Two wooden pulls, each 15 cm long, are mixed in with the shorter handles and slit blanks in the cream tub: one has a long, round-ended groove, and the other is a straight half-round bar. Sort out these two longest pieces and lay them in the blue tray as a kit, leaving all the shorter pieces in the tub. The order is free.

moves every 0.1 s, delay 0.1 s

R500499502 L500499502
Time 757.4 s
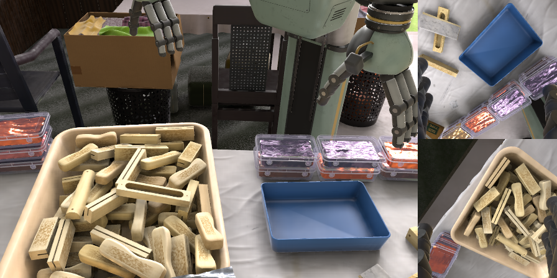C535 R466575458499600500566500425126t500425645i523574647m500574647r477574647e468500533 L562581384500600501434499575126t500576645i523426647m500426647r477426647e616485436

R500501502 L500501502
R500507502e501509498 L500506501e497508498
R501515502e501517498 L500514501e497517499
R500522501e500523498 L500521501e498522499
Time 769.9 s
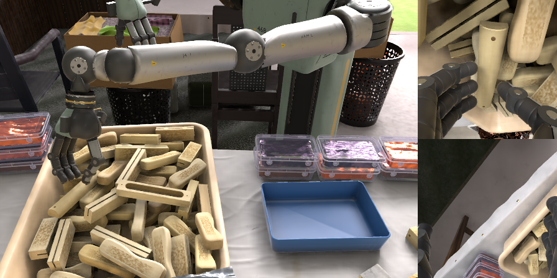C535 R447597499499600500566500425126t500425645i523574647m500574647r477574647e460516574 L427631406488591460594497465022t500521645i523480647m500481646r477481646e520582457

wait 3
L501499492504501505500t500502500i500499500m500498500r500498500
L499499484509502511500t500506500i500495500m500494500r500495500
L499500478511503514500t500508500i500492500m500492500r500492500
L499502478511503514500
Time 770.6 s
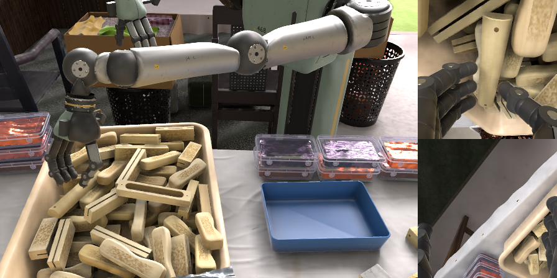C535 R446597499499600500566500425126t500425645i523574647m500574647r477574647e460516574 L426631403481592466593506464026t500522645i523479647m500479646r477479647e522584453

L499509485508502511500i500496500
L501516494504501506500
L502516499502501503500
L502510501
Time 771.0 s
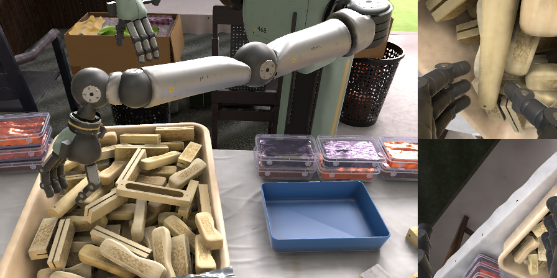C535 R447597499499600500566500425126t500425645i523574647m500574647r477574647e460516574 L425635396466592478590524463038t500528645i523473647m500473646r477473647e526587448

L503506501
hold
hold
Lt500498500i500502500m500501500r500502500
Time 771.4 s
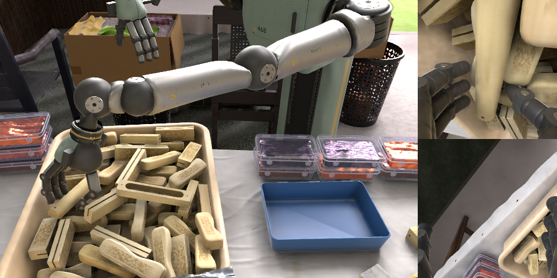C535 R447597499499600500566500425126t500425645i523574647m500574647r477574647e460516574 L424639396465591479589525462038t500529645i523472647m500473646r477473647e526588447

Lt500495500i500506500m500505500r500505500
Lt500491500i500509500m500508500r500509500
Lm500511500r500510500
Li500499500m500505500r500505500
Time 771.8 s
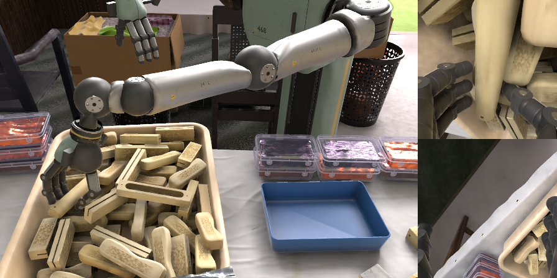C535 R447597499499600500566500425126t500425645i523574647m500574647r477574647e460516574 L424639396465591479589525462031t500525645i523476647m500477646r477477647e526588447

Lt500496499i500502499m500501500r500501499
Lt500489496i500506498m500503498r500504498
Lt500482493i500511497m500508497r500508497
Lt500480492i500511497m500510497r500510497
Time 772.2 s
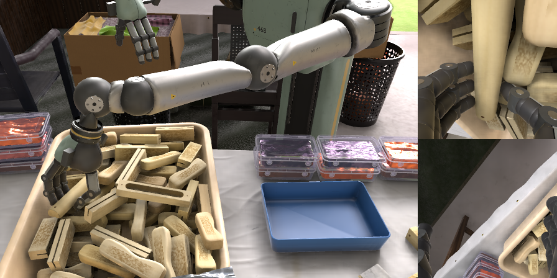C535 R447597499499600500566500425126t500425645i523574647m500574647r477574647e460516574 L424639396465591479589525462026t500523645i523478647m500479647r477479647e526588447

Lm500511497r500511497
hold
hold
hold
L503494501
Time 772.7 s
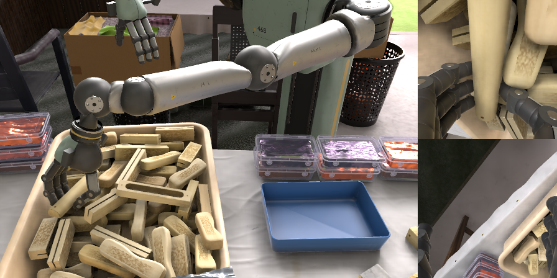C535 R447597499499600500566500425126t500425645i523574647m500574647r477574647e460516574 L424639396465591479589525462024t500521645i523479647m500479647r477480647e526588447

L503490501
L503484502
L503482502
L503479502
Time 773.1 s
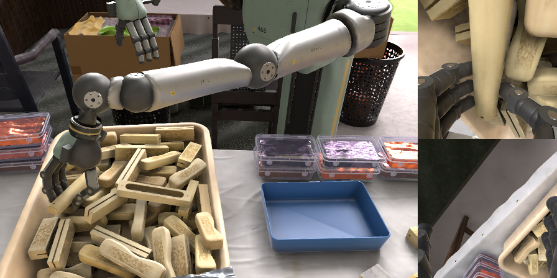C535 R447597499499600500566500425126t500425645i523574647m500574647r477574647e460516574 L424635396465591479589525462024t500521645i523479646m500479647r477480647e526587447

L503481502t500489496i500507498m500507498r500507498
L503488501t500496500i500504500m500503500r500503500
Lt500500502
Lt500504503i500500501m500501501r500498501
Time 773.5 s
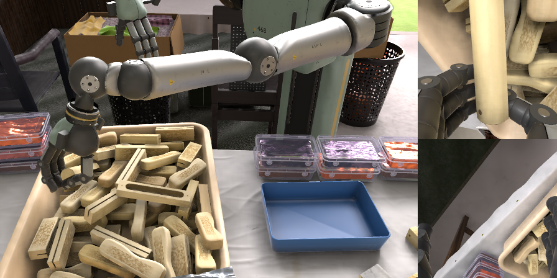C535 R447597499499600500566500425126t500425645i523574647m500574647r477574647e460516574 L424628396465591479589525462000t500504639i523490644m500489644r477491644e526584447

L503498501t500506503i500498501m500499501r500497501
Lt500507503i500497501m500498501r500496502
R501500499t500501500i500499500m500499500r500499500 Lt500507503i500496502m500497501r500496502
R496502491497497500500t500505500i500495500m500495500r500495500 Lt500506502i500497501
